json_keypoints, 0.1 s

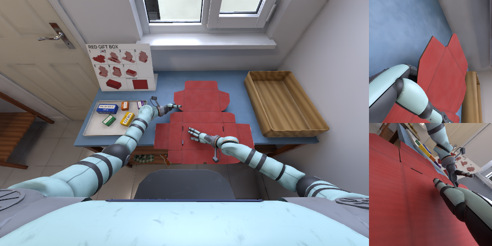R 366 -85 738, 19 23 -96, 60 74 29, 25, tips 47 87 63, 22 120 82, 3 130 84. L 554 18 827, 0 -99 17, -70 12 70, 81, tips 13 10 103, 18 -89 104, 4 -89 105. Base. Head 0 56. Camera 100 0 1409, 50 0 -87, 0 -100 0
{"right": {"points": [344.0, -112.0, 852.3, 352.6, -101.5, 730.9, 379.9, -68.0, 744.1], "thumb": [46.8, 87.2, 62.6], "index": [22.1, 120.2, 81.8], "middle": [3.0, 129.7, 84.4]}, "left": {"points": [553.9, 135.8, 806.5, 519.2, 23.5, 862.3, 589.5, 11.6, 791.4], "thumb": [12.7, 10.5, 103.3], "index": [17.7, -89.4, 104.1], "middle": [3.6, -89.3, 105.2]}, "base": [0.0, 0.0, 0.000], "head": [0.001, 0.977]}

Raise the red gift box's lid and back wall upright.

{"right": {"points": [343.6, -112.2, 836.0, 352.2, -101.8, 714.7, 379.4, -68.6, 727.7], "thumb": [47.1, 87.8, 62.8], "index": [22.2, 120.2, 80.8], "middle": [3.4, 129.2, 85.3]}, "left": {"points": [553.6, 135.7, 806.9, 518.8, 23.3, 862.6, 589.2, 11.5, 791.8], "thumb": [12.7, 10.4, 103.3], "index": [17.8, -89.0, 104.3], "middle": [3.7, -89.5, 105.2]}, "base": [0.0, 0.1, 0.000]}
